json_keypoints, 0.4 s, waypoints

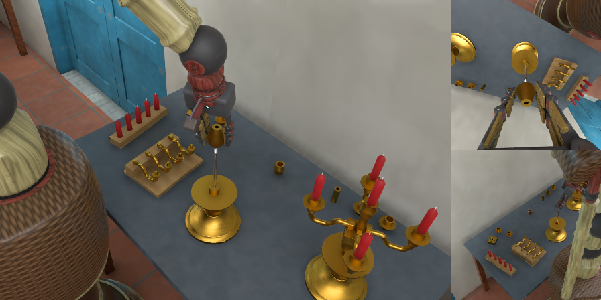R 428 -206 1070, 27 16 -95, -50 87 1, 43. Base. Camera -22 -741 1700, 48 53 -70, 77 -64 4
{"arm": {"points": [396.4, -225.9, 1183.7, 444.0, -233.6, 1069.4, 412.6, -179.3, 1069.9]}, "base": [0.0, 0.0, 0.000]}

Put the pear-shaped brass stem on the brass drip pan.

{"arm": {"points": [396.5, -225.9, 1173.4, 441.9, -229.5, 1059.2, 415.2, -183.4, 1059.6]}}
